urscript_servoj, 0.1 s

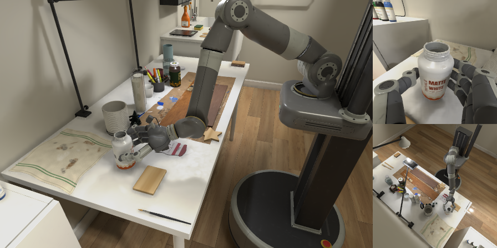R joints -20 56 18 109 28 -68 90, 691 399 78, 85 42 -32, 44 -90 0, 67, tips 0 -46 176, 30 42 178, 0 44 178, -30 43 178. Torso joints 691. Camera 248 969 657, 27 -78 -56, -94 -33 -1
servoj([-0.3459, 0.9802, 0.3183, 1.9099, 0.4974, -1.1801, 1.5709])
rq_move(144)
set_thumb([0.000, -0.046, 0.176])
set_index([0.030, 0.042, 0.178])
set_middle([0.000, 0.044, 0.178])
set_ring([-0.030, 0.043, 0.178])
set_torso([0.691])

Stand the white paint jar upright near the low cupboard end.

servoj([-0.3448, 0.9794, 0.3190, 1.9109, 0.4964, -1.1811, 1.5731])
rq_move(142)
set_thumb([0.000, -0.047, 0.176])
set_index([0.030, 0.044, 0.178])
set_middle([0.000, 0.046, 0.178])
set_ring([-0.030, 0.044, 0.178])
